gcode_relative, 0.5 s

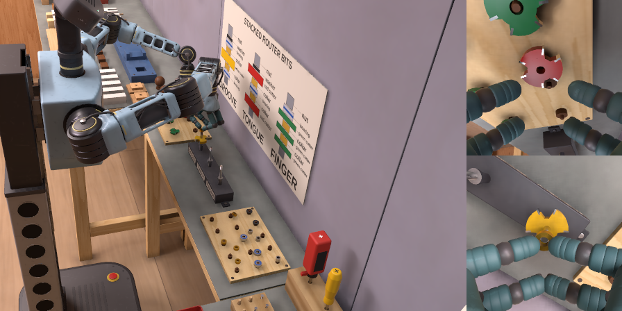R 471 82 108, -4 -13 -99, -58 81 -8, 6, tips 19 -11 110, 19 11 109, -19 6 107, -19 -6 107. L 473 315 42, -5 -38 -92, 97 -24 4, 35, tips 19 26 110, 19 -25 110, -19 -25 109, -19 25 109. Base. Camera 6 -1347 1044, 31 76 -57, 94 -32 9

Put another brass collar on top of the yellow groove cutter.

T1 G91 G1 X1.0 Y-1.8 Z-4.8 A0.1 B0.2 C-6.2 S0.0
T1 M100 (thumb) 0.0 0.7 -0.9
T1 M100 (index) 0.0 0.7 1.1
